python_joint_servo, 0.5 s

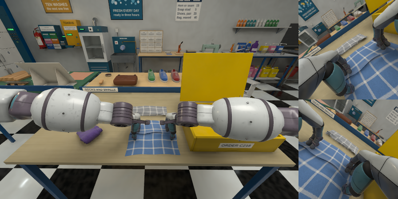R joints 117 50 -98 120 44 -70 78, 702 -123 20, 0 0 -100, 100 6 0, 40, tips 21 22 153, 34 82 154, 9 83 154. L joints 128 42 -111 120 -134 67 -91, 700 76 21, 0 -1 -100, -100 5 0, 37, tips 21 -24 154, 34 -80 155, 9 -84 154. Torso joints 368. Base. Head 0 32. Camera 244 0 520, 85 0 -52, 0 -100 0
right.servo_j([2.039, 0.865, -1.717, 2.102, 0.775, -1.223, 1.354])
right.gripper.move(0.040)
right.move_thumb(0.021, 0.022, 0.153)
right.move_index(0.034, 0.082, 0.154)
right.move_middle(0.009, 0.083, 0.154)
left.servo_j([2.227, 0.737, -1.939, 2.087, -2.331, 1.166, -1.595])
left.gripper.move(0.037)
left.move_thumb(0.021, -0.024, 0.154)
left.move_index(0.034, -0.080, 0.155)
left.move_middle(0.009, -0.084, 0.154)
torso.move(0.368)
base.move(0.000, 0.000, 0.000)
head.move(-0.001, 0.550)

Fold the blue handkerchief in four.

right.servo_j([2.033, 0.864, -1.722, 2.098, 0.759, -1.219, 1.358])
right.gripper.move(0.021)
right.move_thumb(0.022, 0.032, 0.154)
right.move_index(0.034, 0.072, 0.155)
right.move_middle(0.009, 0.073, 0.154)
left.servo_j([2.222, 0.735, -1.942, 2.084, -2.345, 1.165, -1.590])
left.gripper.move(0.017)
left.move_thumb(0.022, -0.035, 0.153)
left.move_index(0.034, -0.069, 0.155)
left.move_middle(0.009, -0.074, 0.154)
head.move(-0.003, 0.550)
